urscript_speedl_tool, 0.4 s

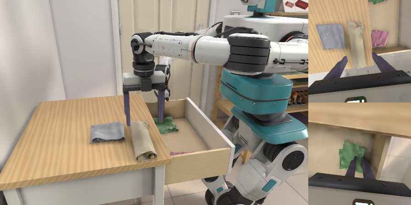R 39 576 1080, 1 100 -3, -22 3 98, 22. L -31 374 679, 0 100 0, 97 0 22, 99. Base. Camera 1270, 0 41 91, 100 0 0

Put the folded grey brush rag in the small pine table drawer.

speedl(in_tool([-0.001, -0.008, -0.066, 0.00, 0.00, 0.00]), a=5) # right
rq_move(202) # right
speedl(in_tool([0.000, 0.000, 0.000, 0.00, 0.00, 0.00]), a=5) # left
rq_move(58) # left
set_base([0.000, 0.000, 0.000])
